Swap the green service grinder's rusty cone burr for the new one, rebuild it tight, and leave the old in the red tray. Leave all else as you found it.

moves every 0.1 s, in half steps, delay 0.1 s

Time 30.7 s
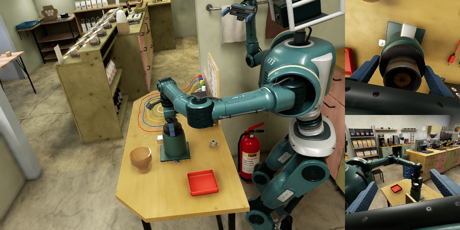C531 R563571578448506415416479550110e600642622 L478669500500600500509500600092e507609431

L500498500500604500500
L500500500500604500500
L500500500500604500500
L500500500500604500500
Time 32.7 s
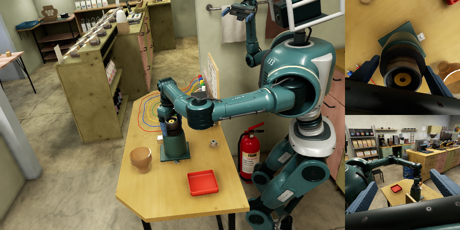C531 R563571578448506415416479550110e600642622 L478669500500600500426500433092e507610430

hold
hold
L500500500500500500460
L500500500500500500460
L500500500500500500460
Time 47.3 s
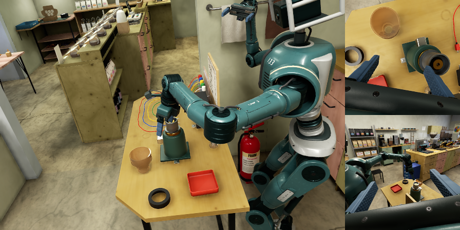C531 R563571578448506415416479550110e600642622 L473650482473595514543499590094e519605404

L521496592505502509500e470490558
L515522570504502507500e479496545
L509544539502502506500e488512524
L505554517
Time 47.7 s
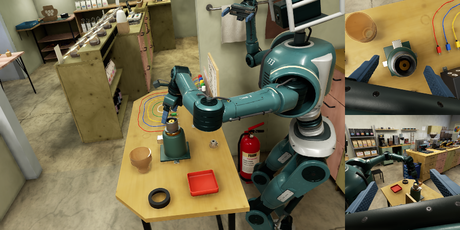C531 R564571578448506415416479550110e600642622 L477651500467593516544500590094e512603417

L501556504
L500550500
L499536498
L499522498
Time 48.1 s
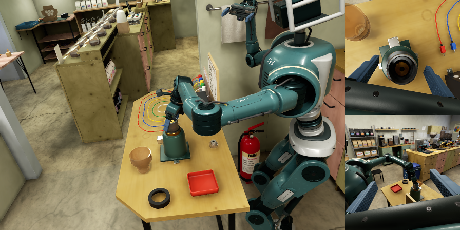C531 R563571578448506415416479550110e600642622 L477663501466593517545500589094e511608418

L500510500
L500502500
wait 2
L500500500500500500460
L500500500500500500460
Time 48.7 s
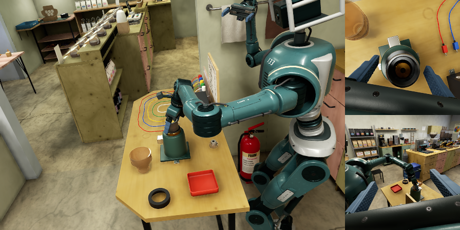C531 R563571578448506415416479550110e600642622 L477664501466593517545500590094e511609418

L500500500500500500460
L500500500500500500464
hold
hold
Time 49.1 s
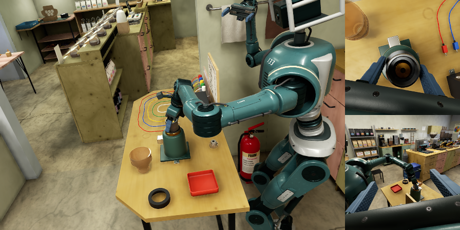C531 R563571578448506415416479550110e600642622 L477664501466593517545500590065e511609418

hold
hold
L500494500
L500478500
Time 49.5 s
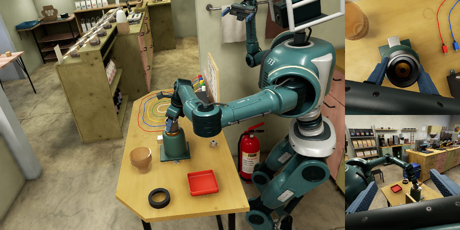C531 R563571578448506415416479550110e600642622 L477664501466593517545500590055e511609418

L500460500
L502448499
L500444500
L500444500
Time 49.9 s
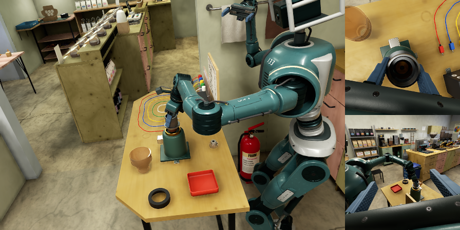C531 R563571578448506415416479550110e600642622 L477657501466593517545500589055e512606418

L499446490502498499500
L496454470502494499500e513478473
L492476442500492500500
L489510416500488500500
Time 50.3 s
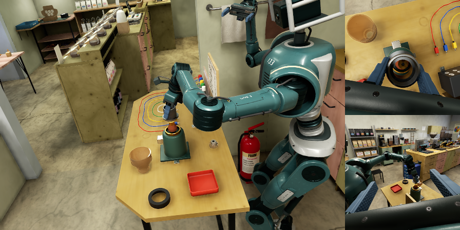C531 R563571578448506415416479550110e600642622 L477646498466593517543499590055e513602416

L486542402500484500500
L485564400498480499500
L487578406498478499500
L490590418500478500500
